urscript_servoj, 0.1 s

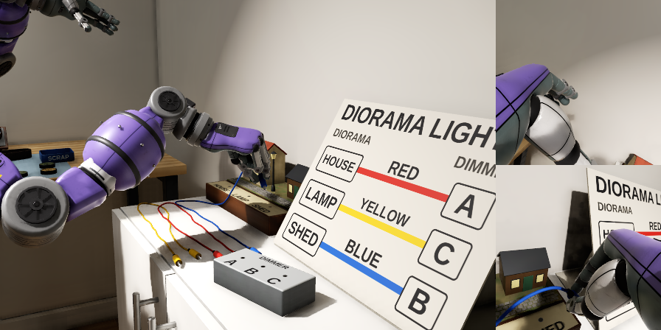R joints 69 28 -17 95 -3 -78 67, 686 -316 918, 50 4 -86, 61 -73 31, 1, tips 14 34 125, 16 56 126, 7 44 63, -10 43 56. L joints 121 50 -45 130 54 -101 119, 517 139 1211, 59 -54 -60, -74 -66 -13, 96, tips 15 12 123, 21 -106 124, 4 -106 125, -13 -107 122. Torso joints 355. Base. Camera 163 -1159 1159, 49 84 -22, 86 -51 0
servoj([1.2030, 0.4858, -0.2919, 1.6642, -0.0462, -1.3547, 1.1731]) # right
rq_move(253) # right
set_thumb([0.014, 0.034, 0.125]) # right
set_index([0.016, 0.056, 0.126]) # right
set_middle([0.007, 0.044, 0.063]) # right
set_ring([-0.010, 0.043, 0.056]) # right
servoj([2.1155, 0.8722, -0.7928, 2.2772, 0.9362, -1.7576, 2.0739]) # left
rq_move(0) # left
set_thumb([0.015, 0.012, 0.123]) # left
set_index([0.021, -0.106, 0.124]) # left
set_middle([0.004, -0.106, 0.125]) # left
set_ring([-0.013, -0.107, 0.122]) # left
set_torso([0.355])
set_base([0.000, 0.000, 0.0000])

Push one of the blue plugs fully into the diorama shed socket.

servoj([1.1832, 0.4348, -0.2407, 1.6641, -0.0919, -1.3581, 1.2901]) # right
rq_move(255) # right
set_thumb([0.016, 0.046, 0.122]) # right
set_index([0.019, 0.044, 0.123]) # right
set_middle([0.007, 0.044, 0.064]) # right
set_ring([-0.010, 0.042, 0.056]) # right
